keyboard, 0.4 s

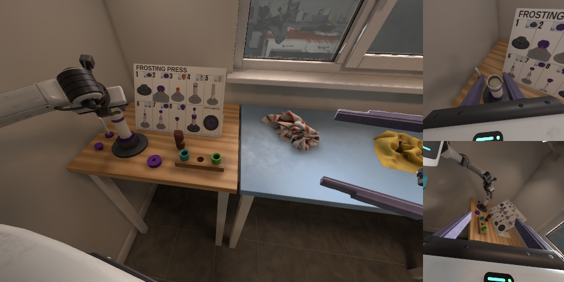R 229 205 204, -85 15 51, 41 -43 80, 128. L -360 311 502, -33 64 69, 91 1 42, 54. Base. Camera 498, 0 68 73, 100 0 0

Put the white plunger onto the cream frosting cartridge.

L> a13 r28 s4 e2 x4
